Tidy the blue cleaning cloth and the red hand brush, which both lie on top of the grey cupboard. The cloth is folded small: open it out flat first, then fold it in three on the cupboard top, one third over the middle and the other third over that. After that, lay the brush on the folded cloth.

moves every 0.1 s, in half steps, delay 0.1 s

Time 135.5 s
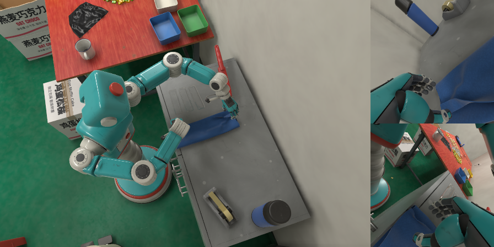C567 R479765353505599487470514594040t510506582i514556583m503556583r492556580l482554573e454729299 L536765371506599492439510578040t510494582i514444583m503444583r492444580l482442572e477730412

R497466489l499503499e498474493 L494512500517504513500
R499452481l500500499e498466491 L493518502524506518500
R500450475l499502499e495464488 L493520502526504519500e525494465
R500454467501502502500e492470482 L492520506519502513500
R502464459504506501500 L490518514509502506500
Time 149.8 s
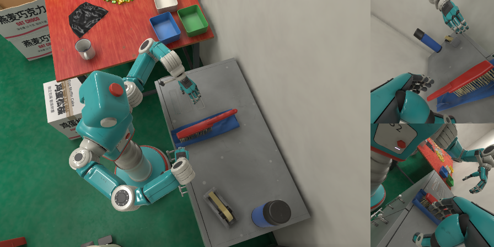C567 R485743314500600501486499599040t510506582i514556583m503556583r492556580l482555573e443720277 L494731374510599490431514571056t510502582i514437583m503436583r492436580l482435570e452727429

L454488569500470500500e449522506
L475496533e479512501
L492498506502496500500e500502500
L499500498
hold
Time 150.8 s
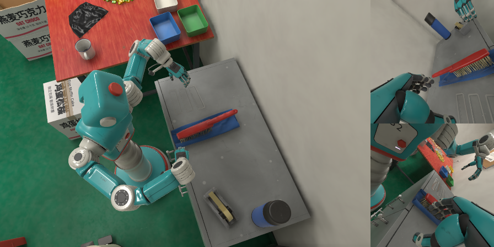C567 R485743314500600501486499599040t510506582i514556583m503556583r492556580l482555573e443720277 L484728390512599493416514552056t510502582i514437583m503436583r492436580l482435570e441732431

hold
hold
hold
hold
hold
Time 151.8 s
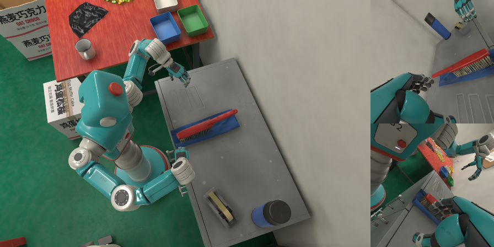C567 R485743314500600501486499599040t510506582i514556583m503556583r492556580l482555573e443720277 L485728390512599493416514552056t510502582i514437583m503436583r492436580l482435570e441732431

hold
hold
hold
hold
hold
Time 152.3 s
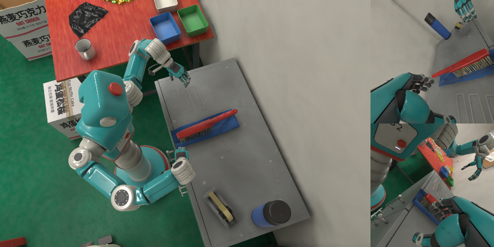C567 R485743314500600501486499599040t510506582i514556583m503556583r492556580l482555573e443720277 L485728390512599493416514552056t510502582i514437583m503436583r492436580l482435570e441732431

hold
hold
hold
hold
hold
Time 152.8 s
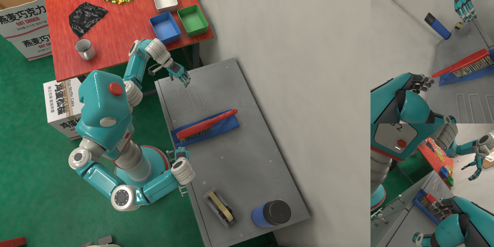C567 R485743314500600501486499599040t510506582i514556583m503556583r492556580l482555573e443720277 L485728390512599493416514552056t510502582i514437583m503436583r492436580l482435570e441732431

hold
hold
hold
hold
hold
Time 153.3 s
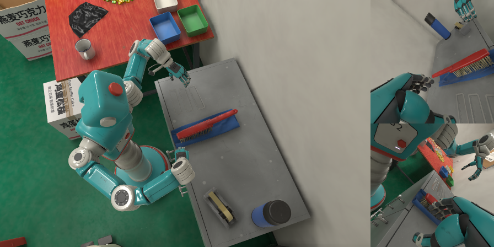C567 R485743314500600501486499599040t510506582i514556583m503556583r492556580l482555573e443720277 L485728390512599493416514552056t510502582i514437583m503436583r492436580l482435570e441732431

done
